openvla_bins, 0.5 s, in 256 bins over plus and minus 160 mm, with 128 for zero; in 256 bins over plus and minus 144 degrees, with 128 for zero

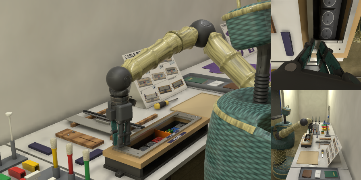R -50 182 1408, 3 95 30, 60 23 -77, 17. Base. Camera 698, -2 -95 -30

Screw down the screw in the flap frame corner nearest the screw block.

121 128 130 127 79 112 39 128 128 128
